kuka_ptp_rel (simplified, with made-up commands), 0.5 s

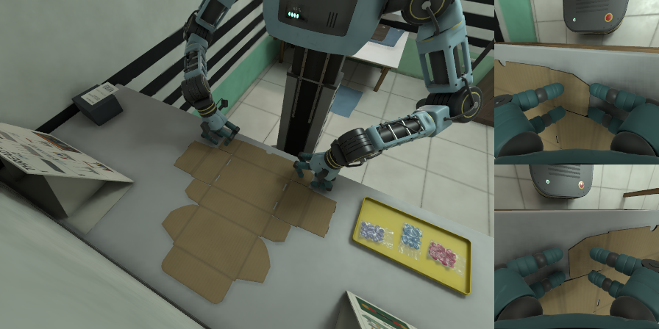R joints 1 42 -29 114 54 -79 -55, 354 -157 1, 0 37 -93, -2 93 37, 30, tips 19 -23 108, 19 23 109, -19 23 109, -19 -23 108. L joints 3 44 -33 115 54 -76 -50, 350 147 0, 1 -38 -93, -2 93 -38, 29, tips 19 22 108, 19 -23 109, -19 -23 109, -19 23 108. Torso joints 792. Base. Camera 792 179 653, -50 -28 -82, -48 88 -1

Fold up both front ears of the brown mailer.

R: PTP_REL {A1 0.85, A2 -0.36, A3 -0.33, A4 1.53, A5 -0.20, A6 -1.51, A7 1.73}
R: GRIP(31.5)
L: PTP_REL {A1 0.84, A2 -0.49, A3 -0.32, A4 1.56, A5 -0.36, A6 -1.60, A7 1.80}
L: GRIP(29.9)
L: SET_ring({ring_x 0.0, ring_y 0.1, ring_z 1.1})
